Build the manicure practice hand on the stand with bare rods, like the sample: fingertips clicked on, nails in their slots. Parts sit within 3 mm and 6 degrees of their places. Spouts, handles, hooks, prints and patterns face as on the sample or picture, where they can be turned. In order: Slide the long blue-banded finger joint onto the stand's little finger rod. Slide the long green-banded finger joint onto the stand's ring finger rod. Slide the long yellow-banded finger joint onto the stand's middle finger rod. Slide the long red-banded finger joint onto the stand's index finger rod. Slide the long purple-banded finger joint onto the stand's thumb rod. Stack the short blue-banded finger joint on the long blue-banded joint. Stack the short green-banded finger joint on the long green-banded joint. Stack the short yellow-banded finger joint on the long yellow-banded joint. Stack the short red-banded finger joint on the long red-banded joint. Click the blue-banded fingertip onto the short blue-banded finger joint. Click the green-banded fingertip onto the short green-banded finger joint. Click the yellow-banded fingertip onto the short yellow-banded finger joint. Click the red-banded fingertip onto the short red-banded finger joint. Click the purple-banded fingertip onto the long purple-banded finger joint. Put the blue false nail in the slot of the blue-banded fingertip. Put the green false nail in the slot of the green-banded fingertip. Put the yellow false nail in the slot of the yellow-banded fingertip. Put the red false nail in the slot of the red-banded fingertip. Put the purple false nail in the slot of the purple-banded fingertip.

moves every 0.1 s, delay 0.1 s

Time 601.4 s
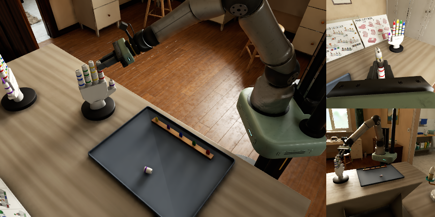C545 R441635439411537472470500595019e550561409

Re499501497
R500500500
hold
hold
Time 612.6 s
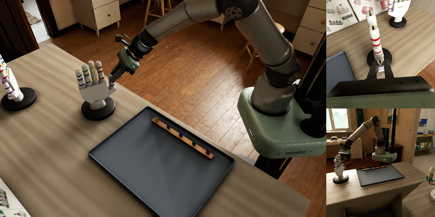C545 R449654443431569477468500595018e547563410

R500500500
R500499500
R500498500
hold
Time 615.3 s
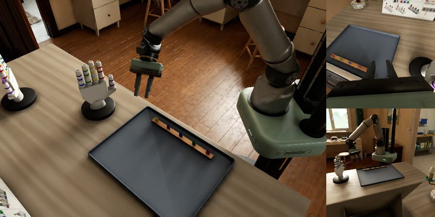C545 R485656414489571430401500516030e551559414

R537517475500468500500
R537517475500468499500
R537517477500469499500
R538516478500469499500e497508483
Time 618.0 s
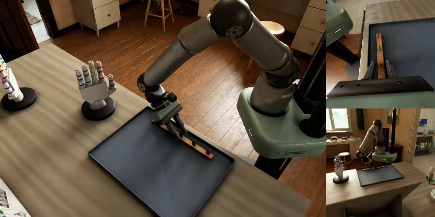C545 R519681392553571453434500425030e543571400

hold
hold
hold
hold
hold
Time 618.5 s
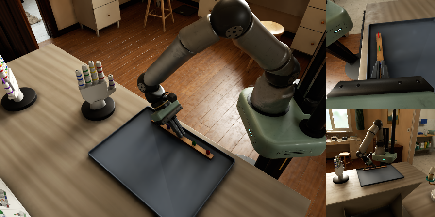C545 R519681392553571453434500425003e543571400

R500495500
R500486500
R499474500e513486501
R498461500500501500500e520480503
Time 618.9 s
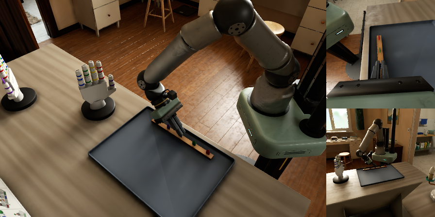C545 R519675392553571453434500425003e546567400

R489458501500506500500
R474463504500515499500
R459471506500522499500
R452478507500526500500
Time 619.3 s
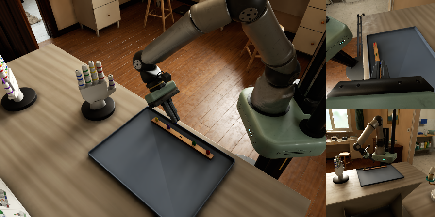C545 R508659394543571444420501440003e551562405

R450481507499528501500
R449482508499529500500
R448482509500529500500e495503505
R447482509500529501500e496502502
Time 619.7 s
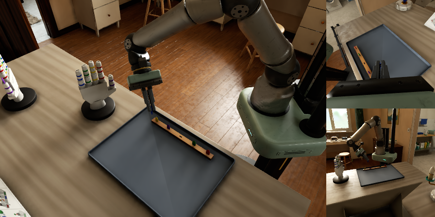C545 R483649399512571430401501484003e548562409

R448482508500528501500
R448482510500528501500
R448482511500529501500
R448482512500529500500
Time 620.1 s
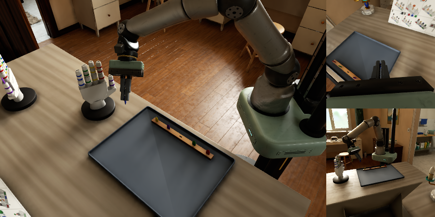C545 R463642403485571431402500521003e547563410

R449482515500529500500e497505496
R450483519500529501500e496505494
R453482523501529501500e496505496
R455482529501528501500e495506498
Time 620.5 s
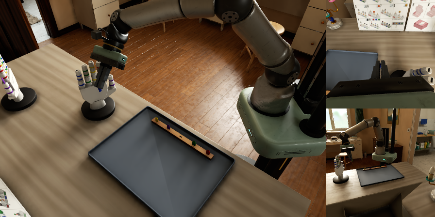C545 R441634412458571444420501560003e545565409

R459483533500527501500e493507498
R463484535500526501500e492508499
R471487531501522501500e493508499
R480491523501516500500e494507499
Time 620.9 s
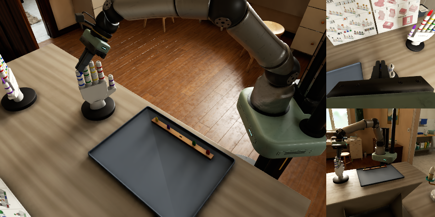C545 R426627426440571463448500585003e541569409

R488495514500509500500e496504499
hold
hold
hold
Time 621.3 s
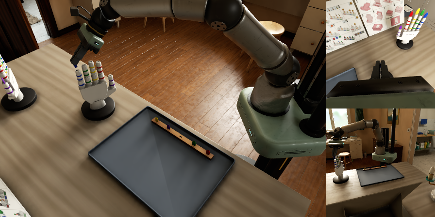C545 R423625429437571468455500589003e540570409

hold
hold
R500504500
R500508500
R500509500
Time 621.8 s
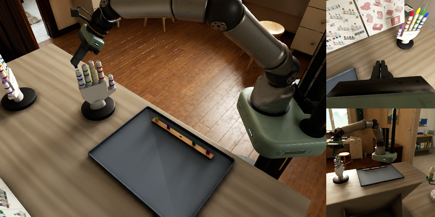C545 R423627429437571468455500589003e540570409

R500506500
R500505500
R500504500
hold
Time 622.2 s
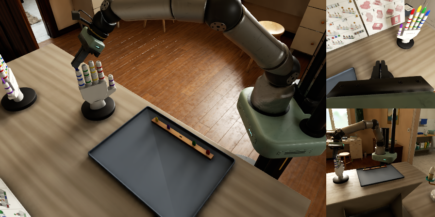C545 R423628430436570468455500589003e540571409

R500505500
R500505500501500499500
hold
R499504500
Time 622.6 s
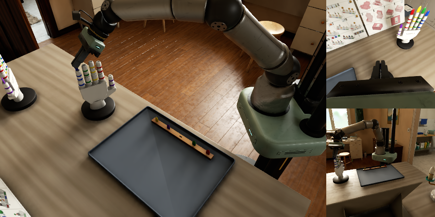C545 R423629430436570468455500589003e540570409

R499501500
R499499500
hold
R500499499
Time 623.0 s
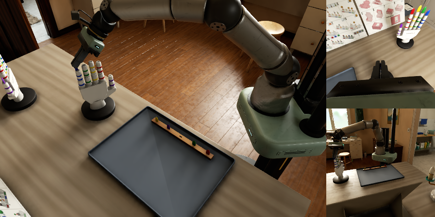C545 R423628430437571468455500589003e539571409

R500502499
R500505499
R500504500
hold
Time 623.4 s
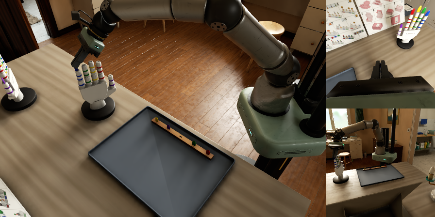C545 R423629429436570468455500589003e540571409

hold
R500501500
R500499500
R500498501
R501499502
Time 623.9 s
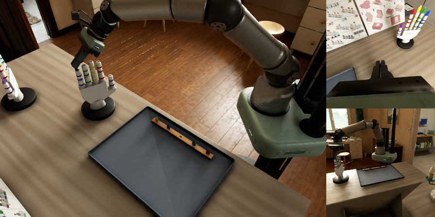C545 R423628429437571468455500589003e540571409

R501503501
R500505500
hold
hold
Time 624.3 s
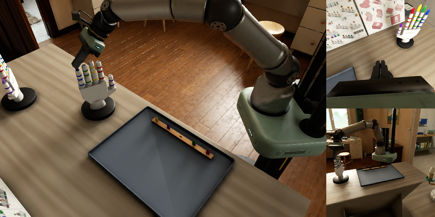C545 R423629430437571468455500589003e539571409

R500505500
R500508500
R499508500
R498507500
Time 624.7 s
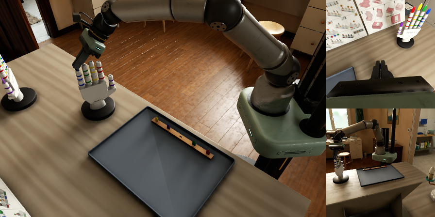C545 R423631430437571468455500589003e539571409

R499504500
R499501500
hold
hold
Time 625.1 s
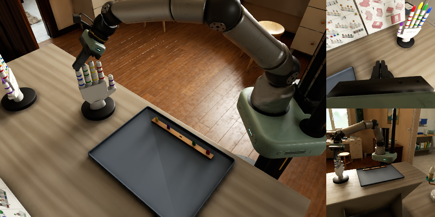C545 R423631430437571468455500589003e539571409

R500500500500500500527
hold
hold
hold
